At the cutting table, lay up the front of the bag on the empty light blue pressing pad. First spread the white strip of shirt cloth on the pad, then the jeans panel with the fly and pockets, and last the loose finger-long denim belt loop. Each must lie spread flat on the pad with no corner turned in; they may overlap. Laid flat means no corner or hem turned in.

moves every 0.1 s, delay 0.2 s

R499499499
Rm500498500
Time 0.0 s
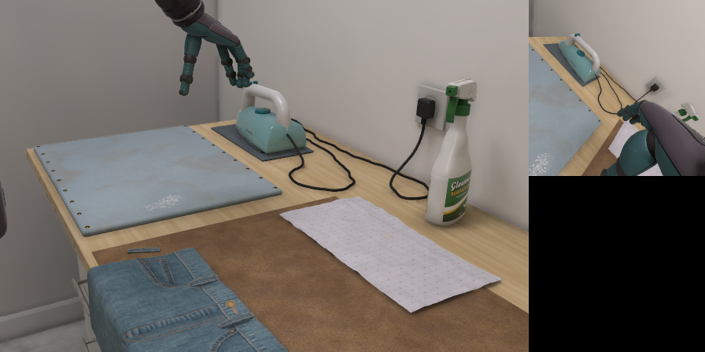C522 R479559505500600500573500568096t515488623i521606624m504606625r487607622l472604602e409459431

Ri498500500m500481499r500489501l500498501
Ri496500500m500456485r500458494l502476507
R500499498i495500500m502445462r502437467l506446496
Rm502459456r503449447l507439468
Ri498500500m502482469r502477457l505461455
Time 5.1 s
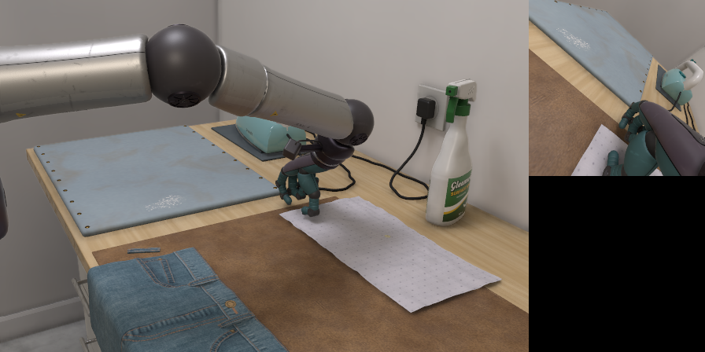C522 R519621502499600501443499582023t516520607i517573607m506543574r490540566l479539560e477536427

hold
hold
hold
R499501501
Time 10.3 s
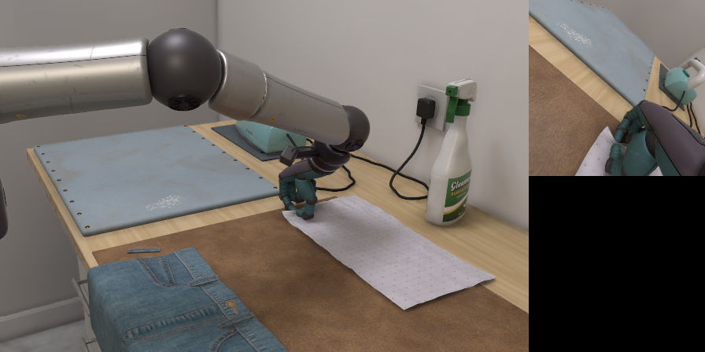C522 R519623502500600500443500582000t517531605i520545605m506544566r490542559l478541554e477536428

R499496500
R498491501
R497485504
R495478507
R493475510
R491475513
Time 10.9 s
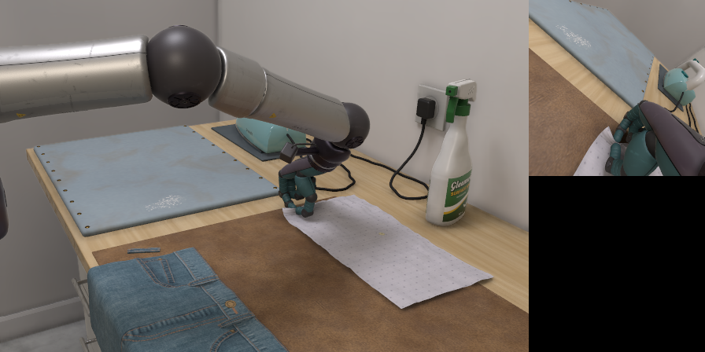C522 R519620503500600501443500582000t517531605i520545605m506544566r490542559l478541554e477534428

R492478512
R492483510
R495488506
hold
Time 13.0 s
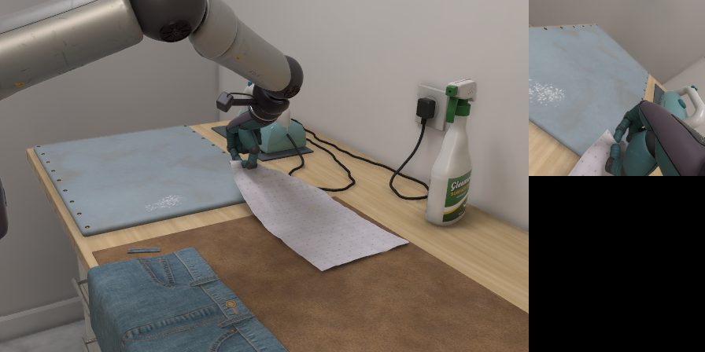C522 R488607523500600501445499584000t517531605i520545605m506544566r490542559l478541554e472514430

R448514506
R446514512500501500500
R445514521500502500500
R446511530
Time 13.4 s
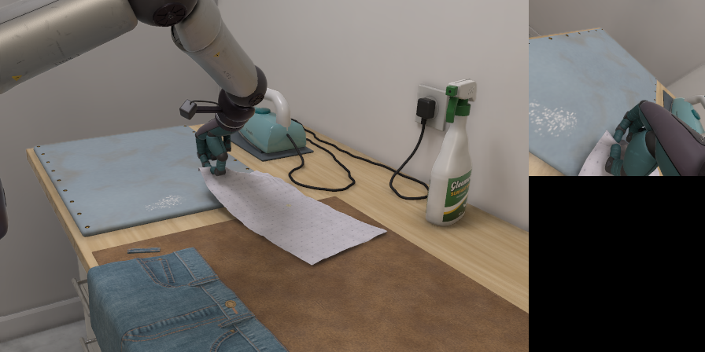C522 R472611524500600501446499584000t517531605i520545605m506544566r490542559l478541554e470510432

R450508539
R454505545500501500500
R459503549500502500500
R461501552
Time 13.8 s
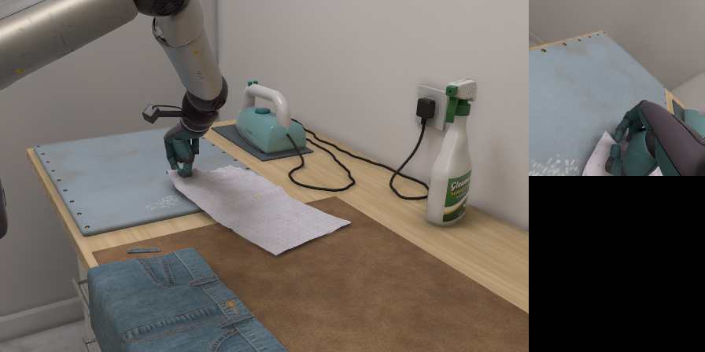C522 R455615534500600500447500585000t517531605i520545605m506544566r490542559l478541554e467509444

R463500553501502500500
R463500554
R464501554501502500500
R465501554
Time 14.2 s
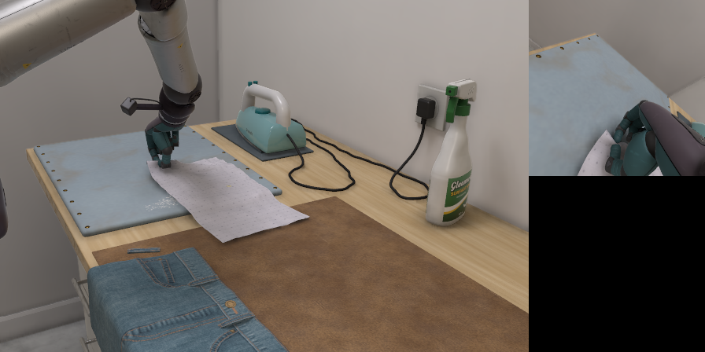C522 R442615551500600500449500586000t517531605i520545605m506544566r490542559l478541554e460510461

R465502554500502500500
R466502554
R466503554
R467503554501502500500
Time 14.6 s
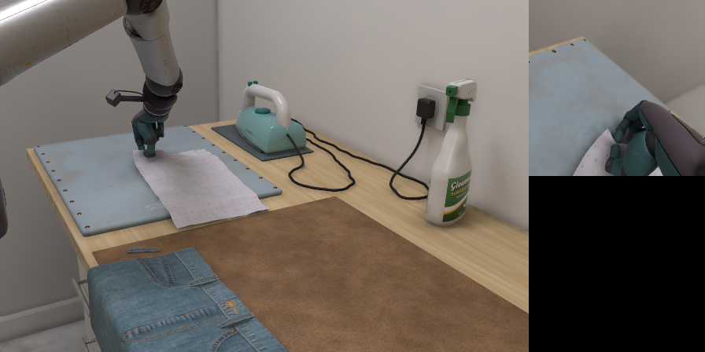C522 R431616569500600500451500587000t517531605i520545605m506544566r490542559l478541554e450515476

R468504553
R469504551501502499500
R473503544
R477502536
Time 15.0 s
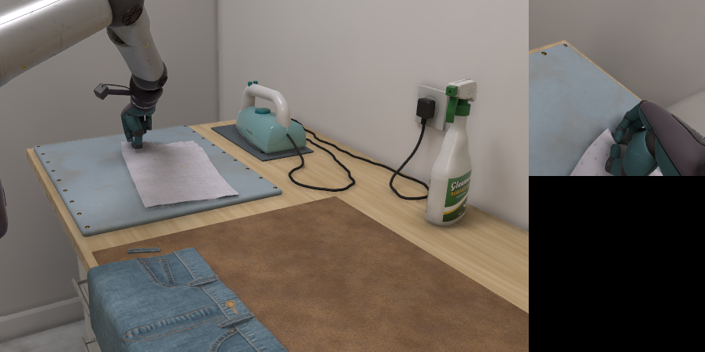C522 R420618588499600500452500588000t517531605i520545605m506544566r490542559l478541554e438523490

R484501526500501500500
R489501518
R494500510
hold
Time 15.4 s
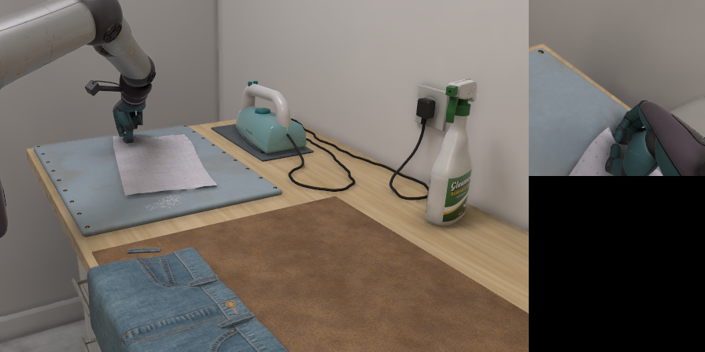C522 R413619600500600500453500588000t517531605i520545605m506544566r490542559l478541554e428530497

R499499500501500500500
hold
hold
hold
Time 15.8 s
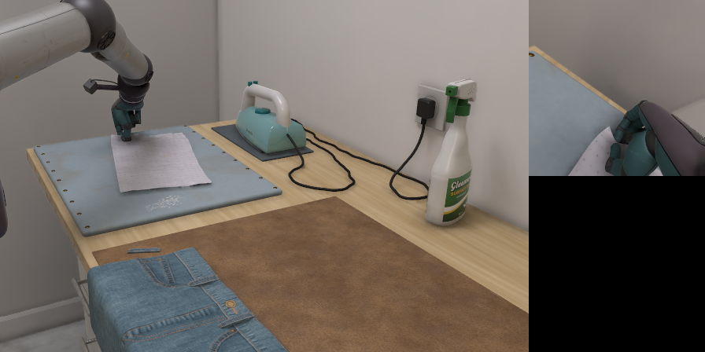C522 R412619602500600500453500588000t517531605i520545605m506544566r490542559l478541554e427531498

hold
hold
R501498498
hold
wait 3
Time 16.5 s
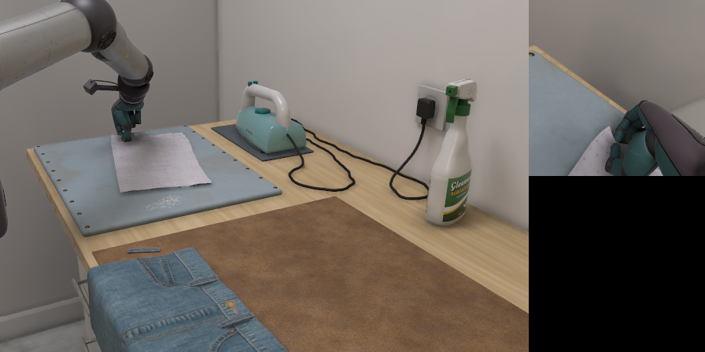C522 R412619602500600500453500588000t517531605i520545605m506544566r490542559l478541554e428531497

R500501498
R500503498
R500505498
R500505499
R499505499
R499505499
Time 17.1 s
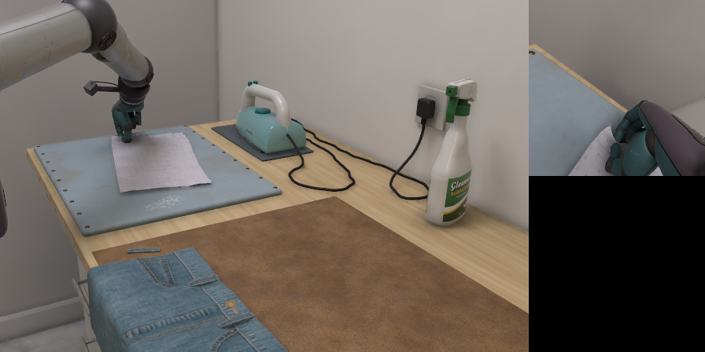C522 R413620601500600500453500588000t517531605i520545605m506544566r490542559l478541554e428532498

R500499499
hold
hold
R500499498
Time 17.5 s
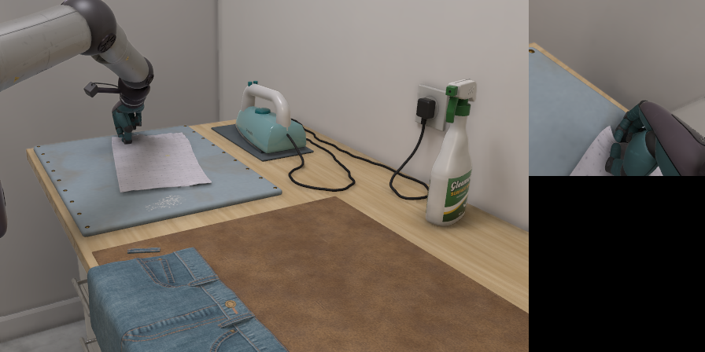C522 R413621602500600500453500588000t517531605i520545605m506544566r490542559l478541554e427533498

hold
hold
R499500498
R499501498
Rt501501500
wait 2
R500501497t501500500i500501500
R501501496t500496501i498511502m500499503r500499503l501499502
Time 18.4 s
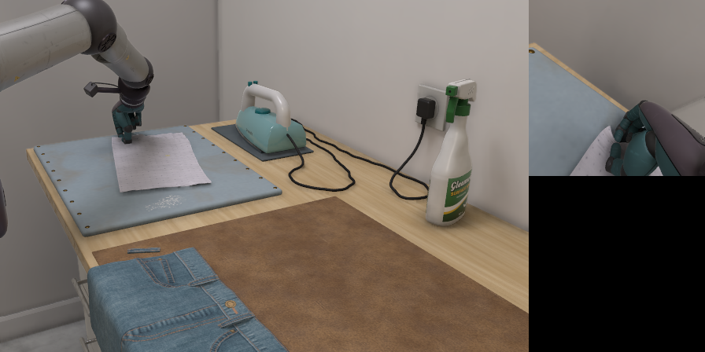C522 R413621602500600500453500588000t517531605i520546605m506544566r490542559l478541554e428532498

R501501495t500493502i497520502m500499504r500499505l500499504
R502500494t500492502i497522502m500500503r500500504
Rt500493501i498519501m500500502r500501503l500500503
Rt500494501i498513500m500500504r500500502
Ri499509501l500500502
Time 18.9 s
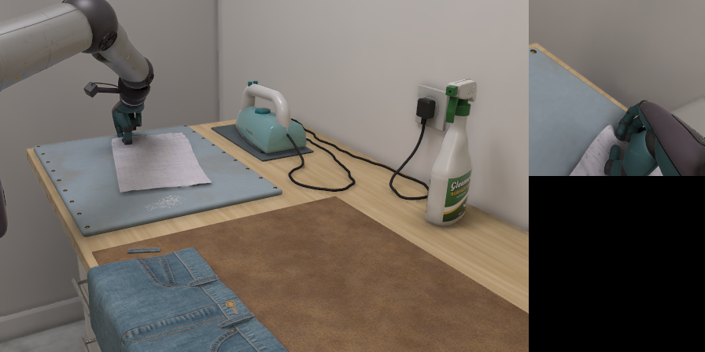C522 R413620601500600500453500588013t517526605i518566607m506544570r490541563l478540557e429531497

R500501498t500496502
Rr500499501
Ri500501501l501499500
Ri500499501
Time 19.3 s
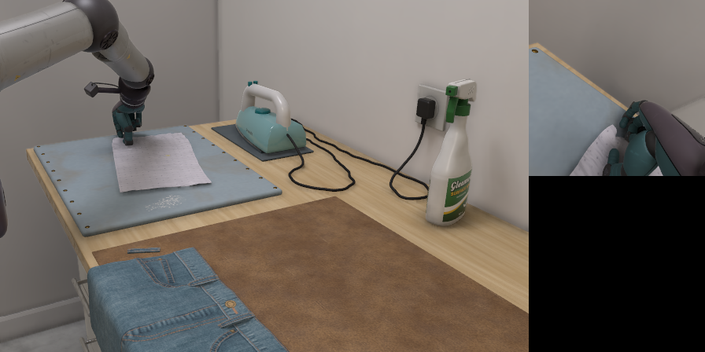C522 R413620600500600500453500588022t517522606i517575607m506544574r490540566l479539559e429531497

Rt500499501i500498501
Ri500498501
Rt500500501i500497501
Ri500497501
Ri500497501
R500498498t500500501
R499493499501500500500t500501501i500498501
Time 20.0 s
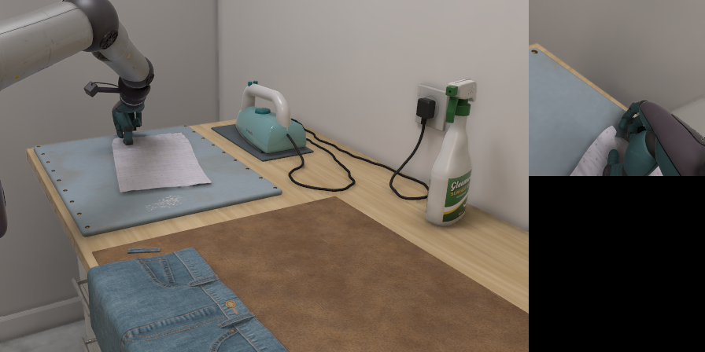C522 R413620600500600501453499588020t517522607i517572608m506544574r490540566l479539559e429531497

R494490504502500501500
R488489512503500501500t500501500i500499500
R486495514503500501500t500501499i500500499
R488504512502500501500
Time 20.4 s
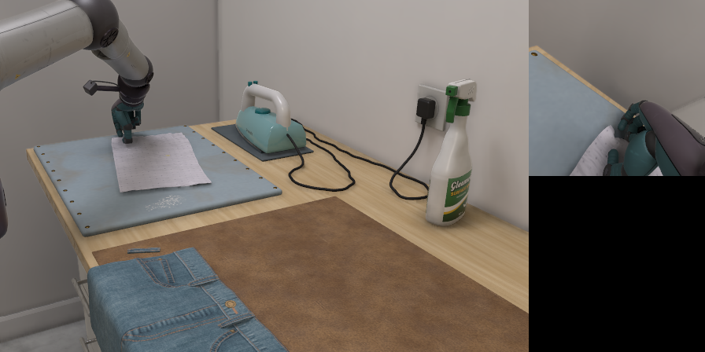C522 R412618602499600502453498588019t517523608i517570609m506544574r490540566l479539559e428530497

R493509506502500501500i500501499
R497510502
R499507500
hold
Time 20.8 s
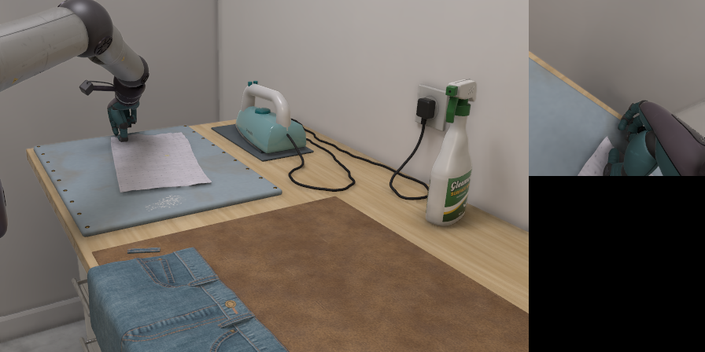C522 R408620605498600504453496588018t516523606i517570607m506544574r490540566l479539559e426534499

hold
hold
hold
R498503499t501499501
R495502501t501498502
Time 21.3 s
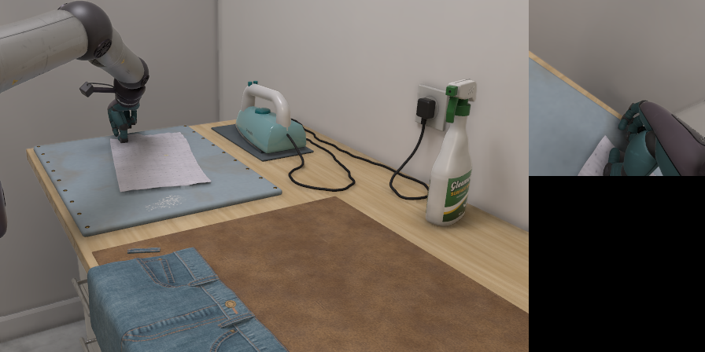C522 R409620606498600504453496588018t517524605i517571607m506544574r490540566l479539559e425535499

R493501503
hold
hold
Rt501499502
hold
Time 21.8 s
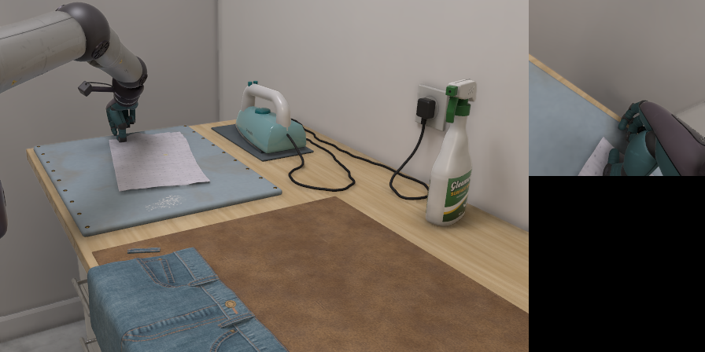C522 R407620607498600504453496588019t517523606i517571607m506544574r490540566l479539559e424536500

hold
R498502498
R496502496t501500501
R493501495
R491501494
R492500495
